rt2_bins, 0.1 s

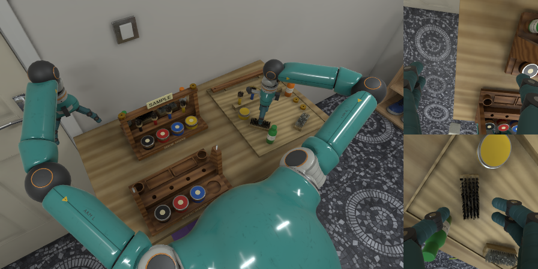R 407 -418 88, 0 -1 -100, 60 -80 0, 59, tips 0 -39 145, 12 38 146, -12 38 146. L 645 238 225, 0 0 -100, 0 -100 0, 126, tips 0 75 145, 12 -74 147, -12 -74 147. Base. Camera -68 218 924, 51 -35 -79, -58 -82 -1

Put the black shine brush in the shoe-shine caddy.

0 128 128 124 128 128 127 137 128 130 128 128 126 128 128 126 128 128 128 128 128 128 128 0 128 128 128 128 128 128 128 128 128 128 128 128
